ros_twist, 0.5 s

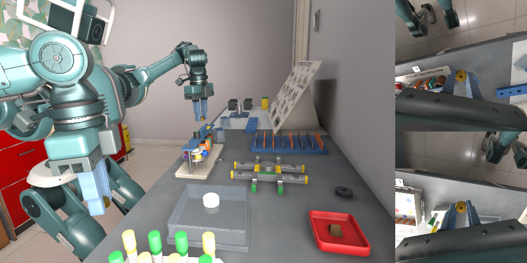R 385 -379 102, 1 0 -100, -38 92 0, 24. L 385 167 100, 0 0 -100, 44 90 0, 24. Base. Camera 633 -615 290, -31 91 -29, 95 30 -8

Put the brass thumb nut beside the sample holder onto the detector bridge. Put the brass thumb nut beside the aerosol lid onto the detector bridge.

right_twist: {linear: {x: 0.019, y: 0.115, z: 0.035}, angular: {x: -0.01, y: 0.00, z: 1.71}}
right_gripper: {position: 0.000}
left_twist: {linear: {x: 0.035, y: -0.044, z: 0.051}, angular: {x: 0.01, y: 0.01, z: 1.72}}
left_gripper: {position: 0.000}
cmd_vel: {linear: {x: 0.000, y: 0.000}, angular: {z: 0.000}}
